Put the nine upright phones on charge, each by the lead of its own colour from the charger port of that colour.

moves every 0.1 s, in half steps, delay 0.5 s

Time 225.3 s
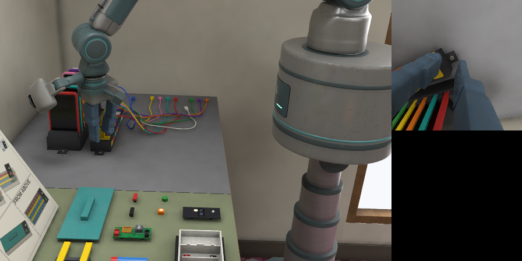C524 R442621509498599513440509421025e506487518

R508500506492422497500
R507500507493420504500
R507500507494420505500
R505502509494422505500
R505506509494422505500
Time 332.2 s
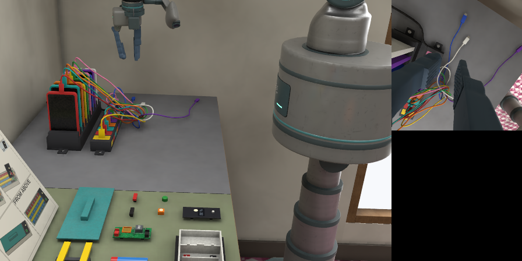C524 R457592596498597523598497521025e520458566

R487542548563490515500
R484546548565488516500
R484552548562488516500
R486560546549490514500
R490562542534494510500
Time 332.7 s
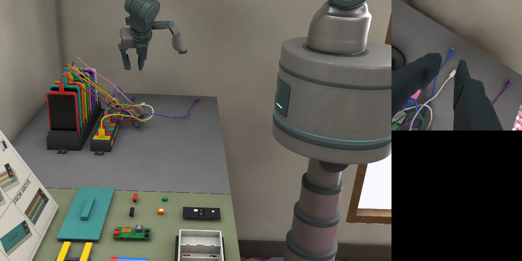C524 R457602608485576563596496528025e511469560

R493554534522496506500
R494540522515496505500
R498520510508498503500
R500506503504500502500
hold
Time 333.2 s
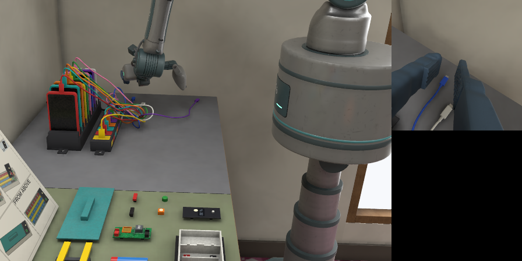C524 R453615618472542587594493533025e500494558

hold
hold
hold
R503496500
hold
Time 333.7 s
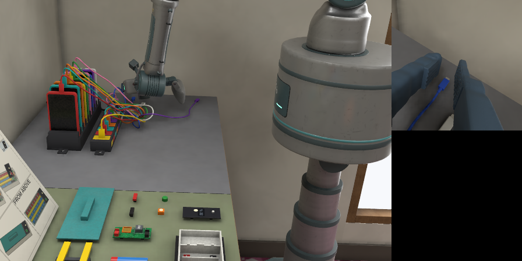C524 R452622623470533590594493534025e497510561

hold
R501496499
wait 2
R501508501
R503522503501498501500
R503528503500496500500
R503522500
R501514499
R501512499
R501512499
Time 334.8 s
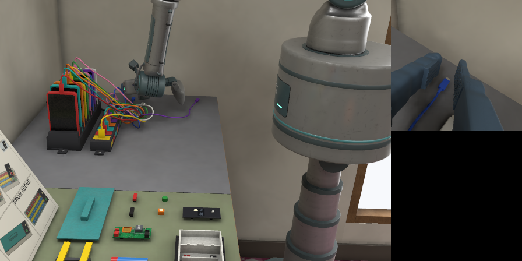C524 R452623623470533590594493534025e497510561

R501512499
R501508499
hold
R503504500500500500503
R503504500500500500503
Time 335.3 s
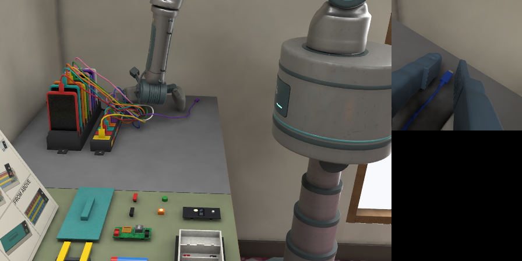C524 R452629623469533589593493535025e497517562

R503504500500500500503
R501504499
hold
hold
R501504499500500500474
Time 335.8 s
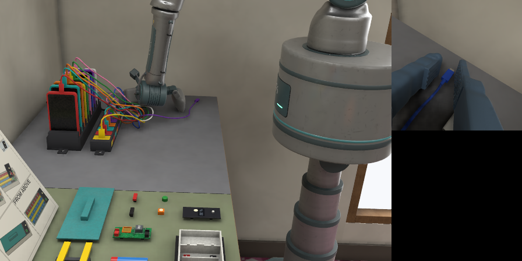C524 R452630623469533589593493535025e497517562

hold
R504502499503500500500
hold
hold
hold
hold
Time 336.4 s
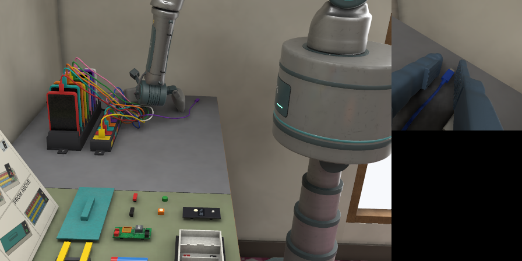C524 R452630623469533589593494535014e497517562

R504502499503500500516
hold
hold
hold
hold
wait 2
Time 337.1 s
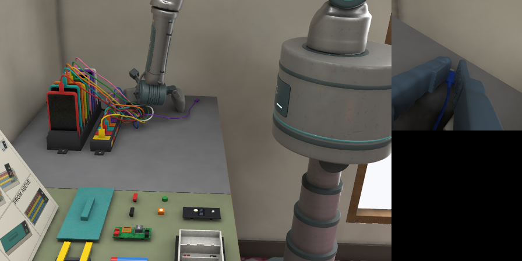C524 R452630623469533589594493535019e497517562

hold
R496496498501500499497
R497492497
R497498497501500499496
R503504497
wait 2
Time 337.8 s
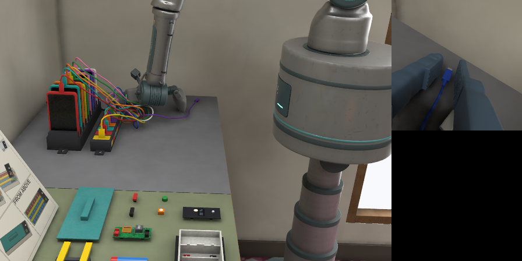C524 R453630623469533589593493535023e497517562

hold
hold
hold
R503504500501502499480
hold
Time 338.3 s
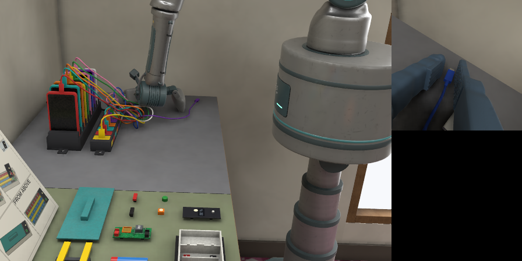C524 R452630623469532589593492535020e497518562

hold
hold
R504502499501502499500
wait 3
R503472500
R503444497
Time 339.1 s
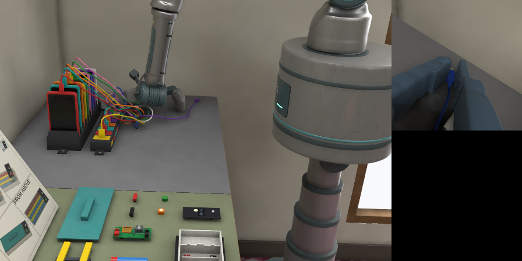C524 R452630623469532589593492535010e497518562

R500422492494502500500
R503420483486504497500
R501416469464508490500
R503414453442512485500
R503418445434514485500
R503424442435514487500
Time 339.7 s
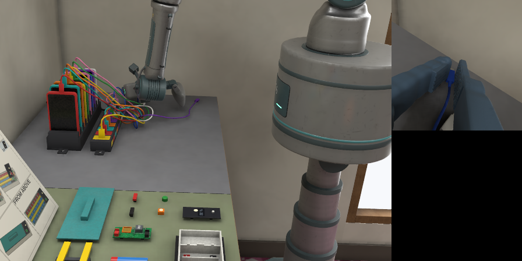C524 R452622623470534589593491535010e497508561

R498434445440512488500
R490442449444510490500
R490450452447508490500
R487454451448508488500
R478454441445510488500
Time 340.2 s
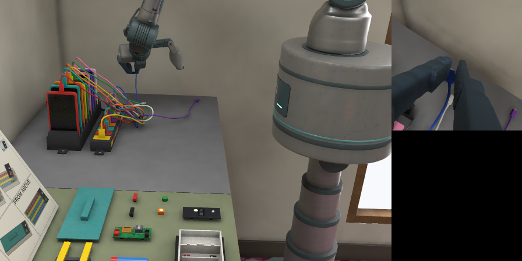C524 R453603613482567572595494530010e506478560

R468456431442510488500
R453464418442510488500
R437476409444510490500
R424486407444510490500
R421494410447510490500
